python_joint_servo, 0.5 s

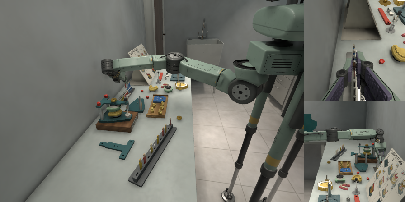R joints 30 101 -100 53 -126 104 103, 909 -237 120, 5 -79 -61, -100 -6 0, 6. Torso joints 592. Base. Camera 427 691 503, 26 -84 -48, -96 -27 -5
arm.servo_j([0.524, 1.754, -1.740, 0.929, -2.203, 1.809, 1.797])
arm.gripper.move(0.006)
torso.move(0.592)
base.move(0.000, 0.000, 0.000)

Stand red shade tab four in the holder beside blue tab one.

arm.servo_j([0.529, 1.741, -1.744, 0.940, -2.204, 1.804, 1.810])
arm.gripper.move(0.000)
